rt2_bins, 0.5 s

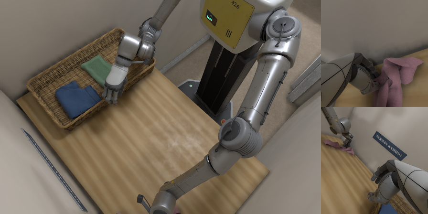R 614 -48 182, 23 12 -97, 86 45 26, 35, tips 14 25 134, 25 76 136, 6 76 135, -12 76 132. L 825 452 16, 1 0 -100, -89 -46 0, 14, tips 16 -35 134, 25 -64 136, 6 -65 135, -11 -66 132. Base. Camera 809 440 1089, -31 -34 -89, -80 60 6

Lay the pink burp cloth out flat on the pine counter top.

0 128 128 128 128 128 128 169 128 128 128 128 128 128 128 128 128 128 128 128 124 126 129 128 128 128 255 129 122 129 128 136 128 128 134 128 128 136 128 128 128 128
